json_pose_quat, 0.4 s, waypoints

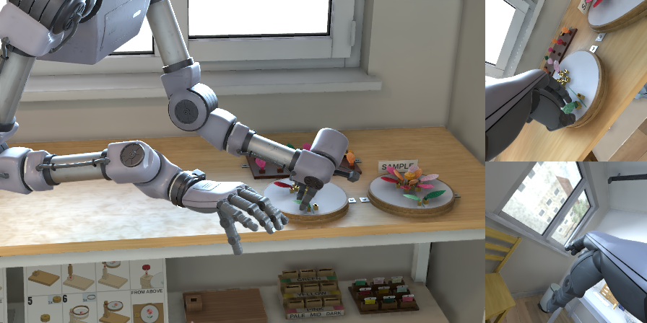R 406 -236 252, 67 -20 -71, 67 -25 70, 96, tips 15 -12 123, 26 105 124, 5 106 125, -16 106 122, -40 102 103. L 397 314 49, -32 -4 -95, 15 -99 -2, 21, tips 15 -29 125, 22 -66 126, 5 -65 125, -12 -43 56, -28 -40 51. Base. Camera 669 -1424 930, -22 89 -41, 97 25 2
{"right": {"position": [0.406, -0.236, 0.252], "rotation": [0.299, 0.754, 0.536, 0.232], "gripper": 0.096, "thumb": [0.015, -0.012, 0.123], "index": [0.026, 0.105, 0.124], "middle": [0.005, 0.106, 0.125], "ring": [-0.016, 0.106, 0.122], "little": [-0.040, 0.102, 0.103]}, "left": {"position": [0.397, 0.314, 0.049], "rotation": [0.005, 0.983, 0.077, -0.164], "gripper": 0.021, "thumb": [0.015, -0.029, 0.125], "index": [0.022, -0.066, 0.126], "middle": [0.005, -0.065, 0.125], "ring": [-0.012, -0.043, 0.056], "little": [-0.028, -0.040, 0.051]}, "base": [0.000, 0.000, 0.000]}

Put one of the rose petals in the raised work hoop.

{"left": {"position": [0.396, 0.317, 0.076], "rotation": [0.004, 0.984, 0.071, -0.164], "thumb": [0.015, -0.028, 0.125], "index": [0.022, -0.067, 0.125], "middle": [0.005, -0.066, 0.126], "ring": [-0.012, -0.040, 0.063], "little": [-0.028, -0.038, 0.057]}}
